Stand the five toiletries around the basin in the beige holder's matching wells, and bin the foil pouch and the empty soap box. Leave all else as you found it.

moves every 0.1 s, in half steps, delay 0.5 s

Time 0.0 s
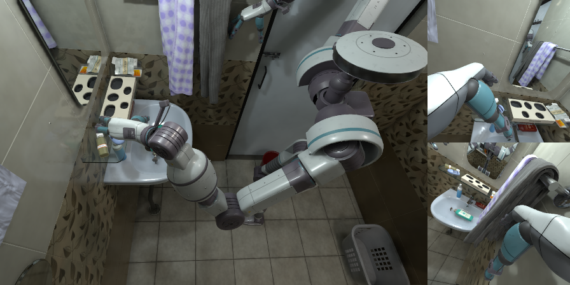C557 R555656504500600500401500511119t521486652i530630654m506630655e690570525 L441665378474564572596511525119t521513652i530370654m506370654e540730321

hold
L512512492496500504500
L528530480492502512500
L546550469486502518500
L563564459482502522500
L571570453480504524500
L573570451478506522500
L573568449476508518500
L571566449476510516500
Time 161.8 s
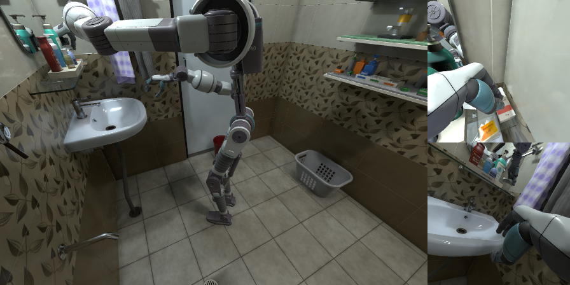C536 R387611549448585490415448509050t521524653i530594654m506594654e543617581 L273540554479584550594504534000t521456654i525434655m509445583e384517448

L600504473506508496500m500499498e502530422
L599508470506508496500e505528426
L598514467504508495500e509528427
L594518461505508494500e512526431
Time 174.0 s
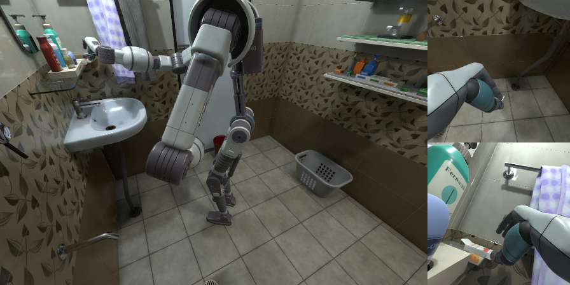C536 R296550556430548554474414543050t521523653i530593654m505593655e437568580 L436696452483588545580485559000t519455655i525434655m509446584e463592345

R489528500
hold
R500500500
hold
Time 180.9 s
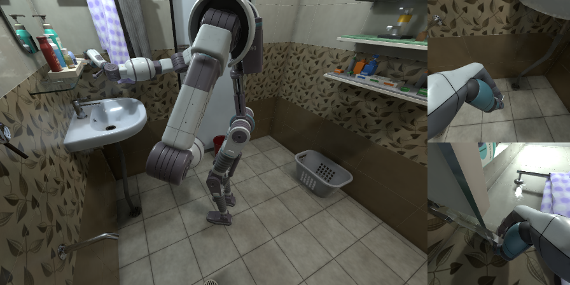C536 R285562565424531558476405519015t522540653i530578655m506574654e437568582 L436696452483588545580485559000t519455655i525434655m509446584e463592345

R576484438496508489500e507516494
R576490438496506489500e506518492
R581494442495506491500e509520491
R584504446495506491500e511526490
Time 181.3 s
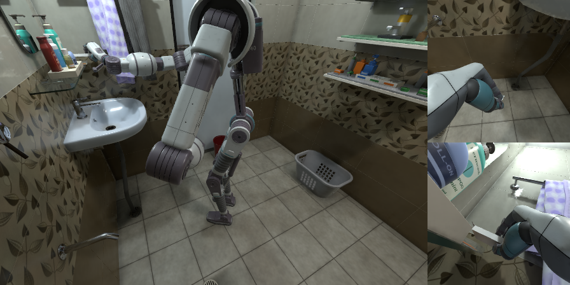C536 R295550559427534559472406521013t522540653i530576654m506572654e440567586 L436696453483588545580485559000t519455655i525434655m509446584e463592346

R587508449494504493500e514528493
R590514457493502492500e521530498
R591522469492500494500e529532504
R592526480491500496500e537532510
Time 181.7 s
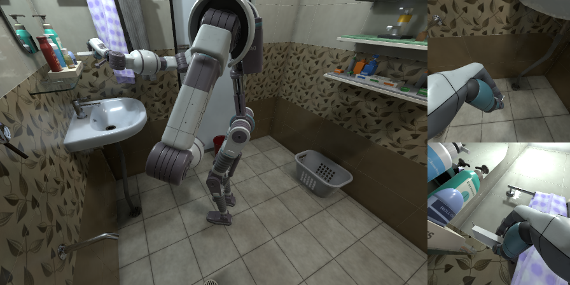C536 R312546546432541561466409524013t522540653i530575654m506572654e442570586 L436696452483588545580485559000t519455655i525434655m509446584e463592345

R592538491490498498500e548536520
R588546500488494501500e559538529
R581556515488492503500e575538543
R577564528487492505500e587534550
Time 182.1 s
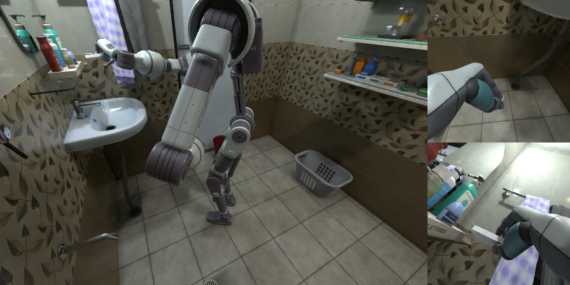C536 R331549535435548559462412529013t522540653i530575654m506572654e447577586 L436696452483588545580485559000t519455655i525434655m509446584e463592345

R570568538488490508500e596524559
R564572544488488508500e603516564
R558574546489488506500e604508562
R557574543488488501500e599500558
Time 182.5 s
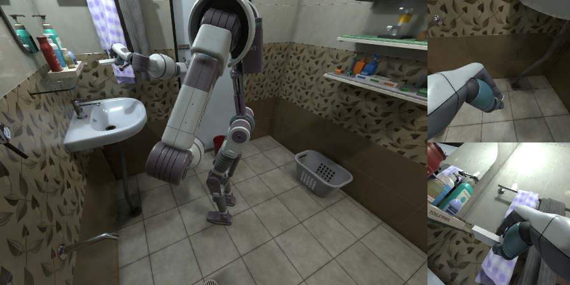C536 R351557534433553552460415534013t522540653i530575654m506572654e460584593 L436696452483588545580485559000t519455655i525434655m509446584e463592345

R556576541488490497500e594492554
R557576539490490493500e591484550
R559576535492490490500e584478547
R560578533491492485500e578476542
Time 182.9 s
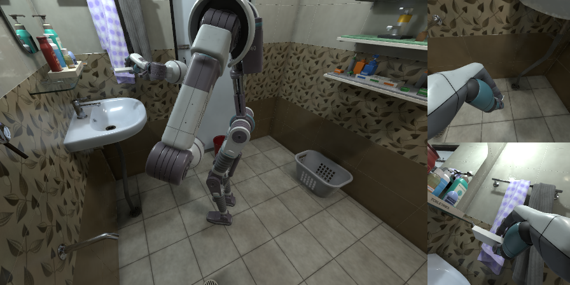C536 R365572542426553541461416539013t522540653i530575654m506572654e481588606 L436696452483588545580485559000t519455655i525434655m509446584e463592345

R559578531492494483500e570472538
R558576528492494479500e563468535
R555578525494492475500e554470531
R553578524495494472500e547470528
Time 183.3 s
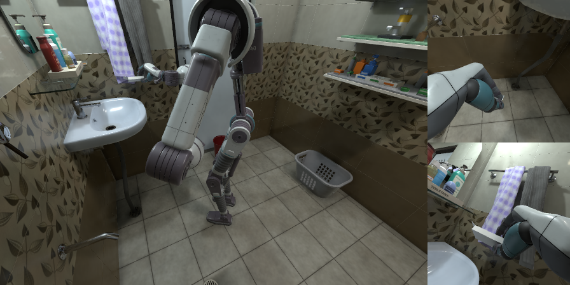C536 R378589550425558531456421542013t522540653i530575654m506572654e501585618 L436696452483588545580485559000t519455655i525434655m509446584e463592345

R550578520496494470500e536472523
R548574515497494468500e527472519
R545578512497496463500e518480515
R540568509498496466500e510484511
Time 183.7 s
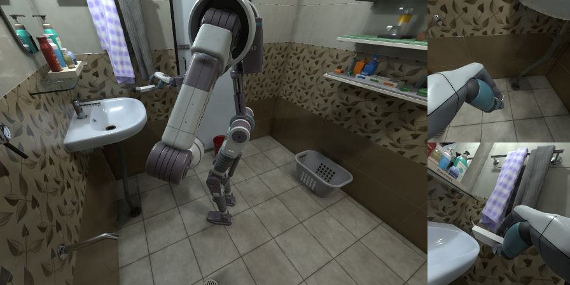C536 R391606557432569523443430543013t522540653i530575654m506572654e515579625 L436696452483588545580485559000t519455655i525434655m509446584e463592346

R536568508499496464500e504488506
R532564506499498464500t501505499e498492505
R527554503499498469500e493496501
R524552500499498473500e492502499
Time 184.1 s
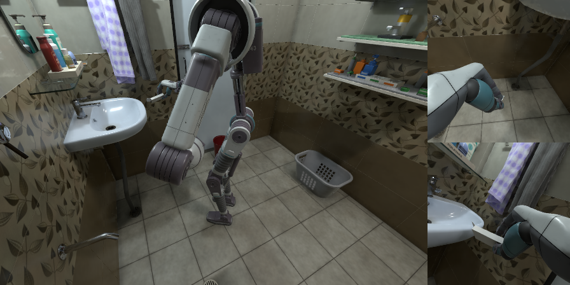C536 R402624560449584519427446542013t522540653i530575654m506572654e521573629 L436696452483588545580485559000t519455655i525434655m509446584e463592345

R515538500501498478500
R511528500501498483500
R504516500
R502504501499500497500
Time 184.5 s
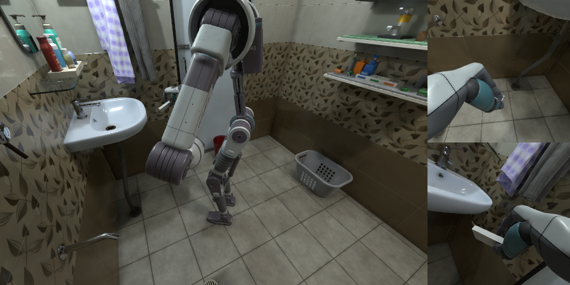C536 R411639562471594517415467541013t522540653i530575654m506572654e521572630 L436696452483588545580485559000t519455655i525434655m509446584e463592346

R500500500
hold
hold
hold
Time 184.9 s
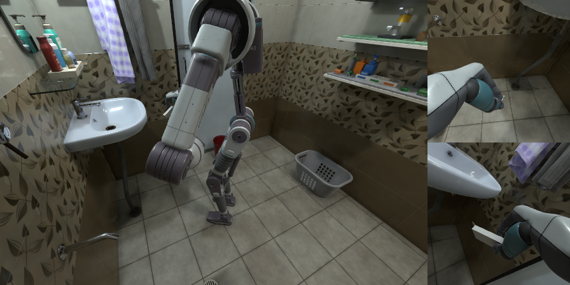C536 R415647562485597517410479539013t522540653i530575654m506572654e520573630 L436696452483588545580485559000t519455655i525434655m509446584e463592346

hold
hold
hold
hold
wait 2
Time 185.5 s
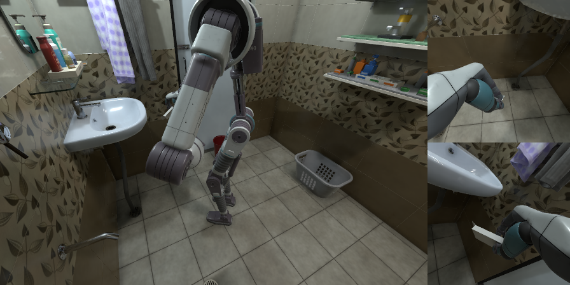C536 R415647562485597517410480539013t522540653i530575654m506572654e520573630 L436696452483588545580485559000t519455655i525434655m509446584e463592346

hold
hold
hold
hold
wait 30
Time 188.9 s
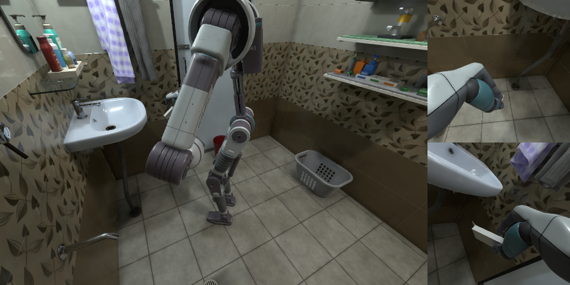C536 R415647562485597517410480539013t522540653i530575654m506572654e520573630 L436696452483588545580485559000t519455655i525434655m509446584e463592346

hold
hold
hold
hold
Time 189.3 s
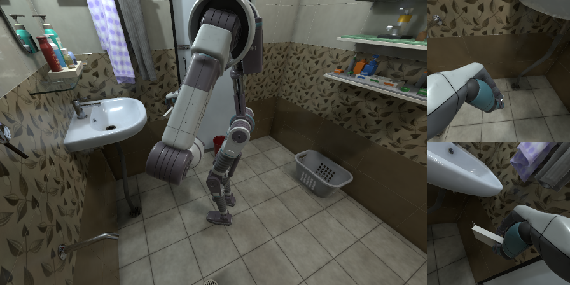C536 R415647562485597517410480539013t522540653i530575654m506572654e520573630 L436696452483588545580485559000t519455655i525434655m509446584e463592346

hold
Lt502492498i501507498
Lt502491497i501508497m500499499
Lt502490497i501509497m500499497 B500498498
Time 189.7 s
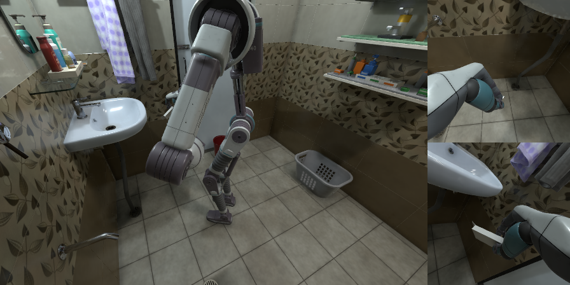C536 R415647562485597517410480539013t522540653i530575654m506572654e520573630 L436696452483588545580485559000t520454655i525434655m509446584e463592346

Lt502494498i500502499m500500501 B499494491
Lt502491497i501505498 B497489482
Lt502497499i500498500m500501505 B496484473
Lm500500506 B494478465
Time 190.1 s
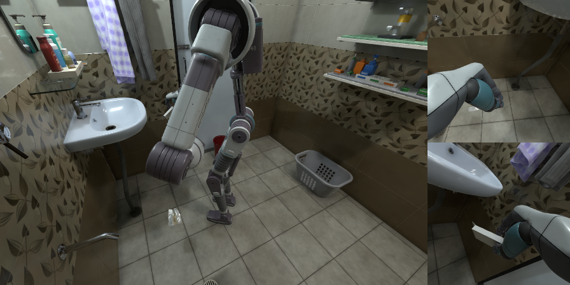C536 R415647562485597517410480539013t522540653i530575654m506572654e520573630 L436696452483588545580485559000t520452654i525437655m509446583e463592346

Lt501497499i499496501m500500506 B493474458
Li500496501m500500505 B492470453
B492467448
Lm500500502 B491466445
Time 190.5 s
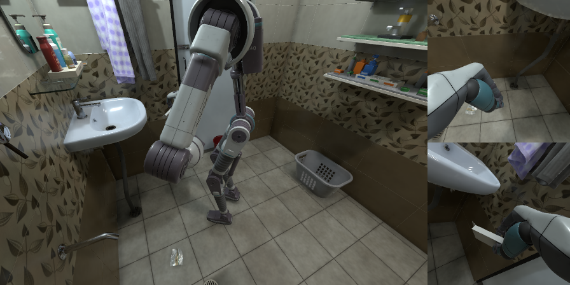C536 R419647568486597517412480543013t522540653i530575654m506572654e529573633 L437696458485588546582485556000t520453654i526439654m509445584e459592352

Lt501496499 B490465443
B490465443
B490465444
B491467446
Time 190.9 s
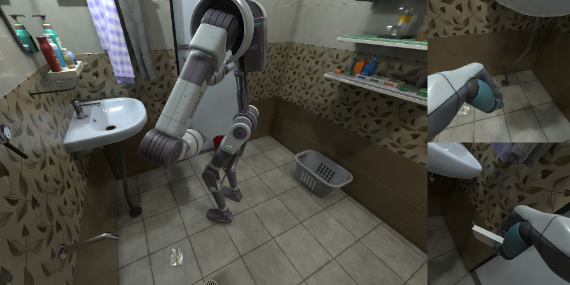C536 R439647591488597519418480554013t522540653i530575654m506572654e558573641 L441696480491588547588485545000t520454654i526437654m509446591e449592373

B492470450
B493473456
B494477463
Lt501497499 B495481470
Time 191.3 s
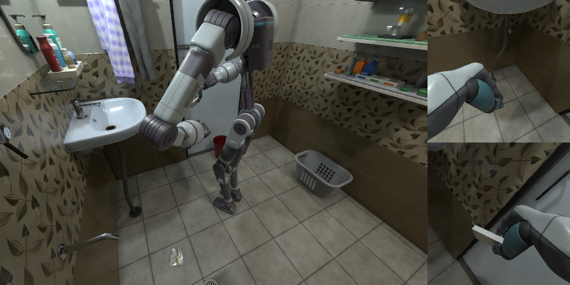C536 R468647617492598520429480567013t522540653i530575654m506572654e595573645 L452696506499588548595485529000t520453654i526437655m509446592e441592400

R499500497501500498500 B497486478
B499492487
Lt501496499 B500497494
B505499491
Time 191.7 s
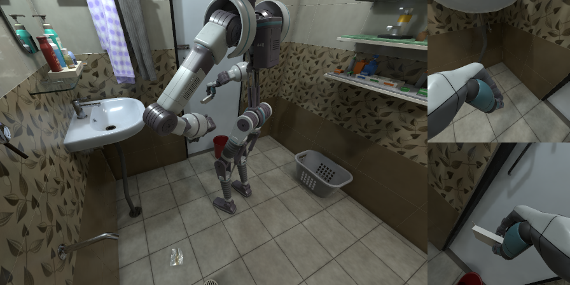C536 R496647634494598521439480577013t522540653i530575654m506572654e623572644 L464696527506588547598486515000t520453654i526437655m509446592e438592422

R498498499 B512496478
B520493462
B527489449
B532487439
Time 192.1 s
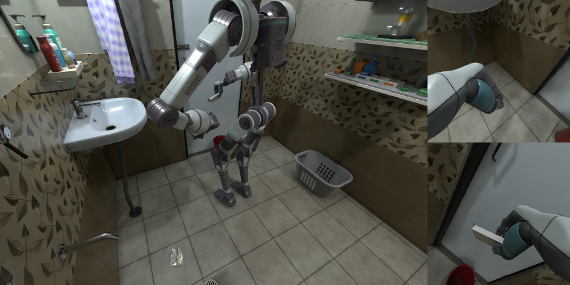C536 R508647640496598522444480580013t522540653i530575654m506572654e633573643 L470696535508588547599486509000t520454654i526437655m509446592e437592430

B535485432
B537485428
B537484427
B536485429
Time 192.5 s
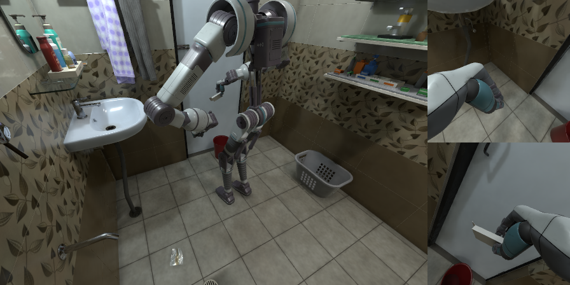C536 R516647648498597523450480584013t522540653i530575654m506572654e642573641 L469696547512588547599486501000t520453654i526437655m509446592e426592449

Lt501497499 B534486434
B530488442
B525490452
Lt501496499 B518493465
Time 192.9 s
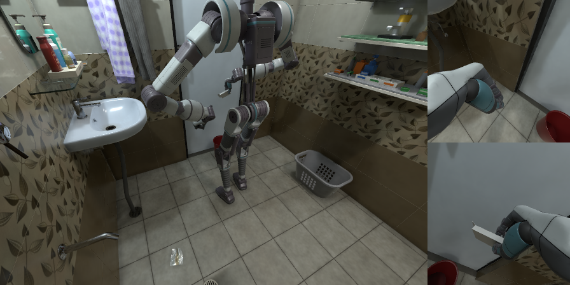C536 R539647668503598522469480593013t522541653i530575654m506572654e662572635 L472696579522588543597485481000t520453654i526437655m509446592e410592493

Lm500500499 B510496479
hold
hold
hold
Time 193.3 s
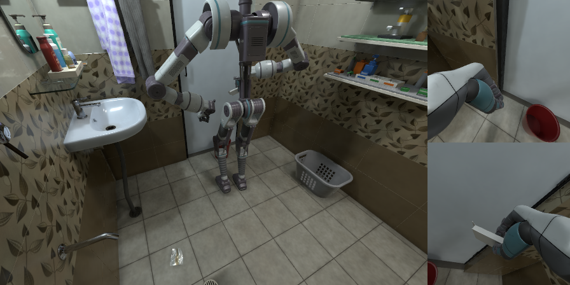C536 R564648683507598521487480597013t522541653i530575654m506572654e677572627 L481696608529588538592485463000t520454654i526437655m509446592e404592532

hold
hold
hold
Lt501497499
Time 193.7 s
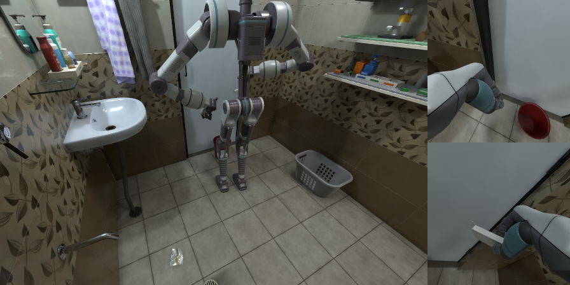C536 R572647685508598520492480598013t522541653i530575654m506572654e680573625 L485696615531588536589485458000t520453654i526437655m509446592e403592540

hold
hold
Lt501496499
hold
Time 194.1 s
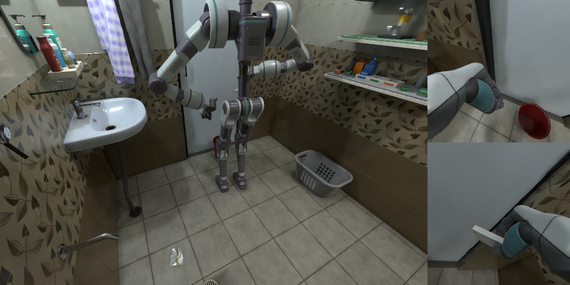C536 R571647685508598521492480598013t522541653i530575654m506572654e680573625 L485696614531588536590485458000t520453654i526437655m509446592e403592540

Lm500500499
hold
Rt499505499i500499500m500498500
hold
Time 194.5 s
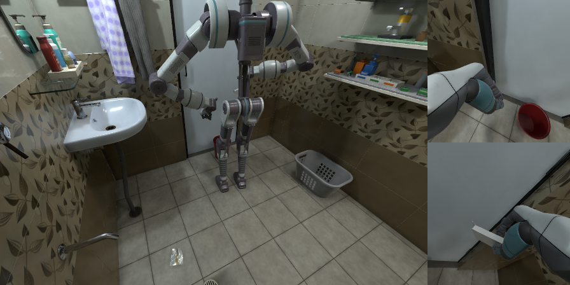C536 R571647685508597521492480598013t522541653i530575654m506572654e680573625 L485696614531588536589485458000t520454653i526437655m509446592e403592540

hold
Rt500505499i500497499m500496499 Lt501497499
hold
hold
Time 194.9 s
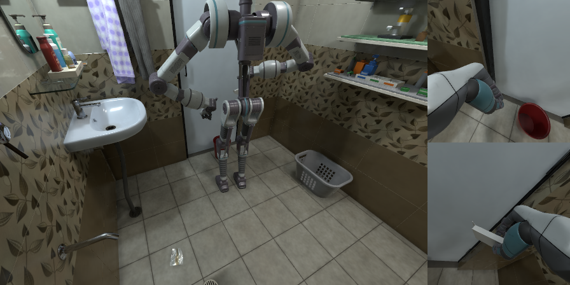C536 R571647685508597521492480598013t522541653i530576654m506572654e680573625 L485696614531588536589485458000t520453653i526437655m509446591e403592540

Lt501496499
hold
Lm500500499
hold
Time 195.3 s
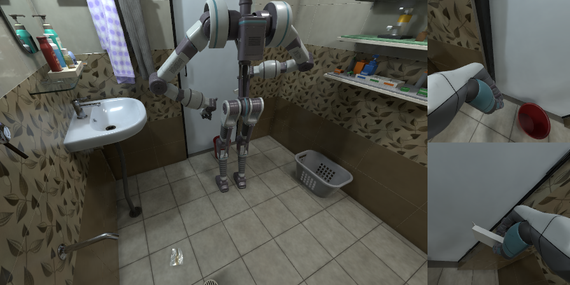C536 R571647685508598521492480598012t522541653i530576654m506572655e680573625 L485696615531588536589485458000t520454653i526437655m509446591e403592540

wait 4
Li500497501
hold
Li500497500
Lt501496498i501501499m500500498
Lt501493498i501504498m500500497
L501502498t500497499i500498500
L503502497m500500499e505506494
L505504498497500501500e508508488
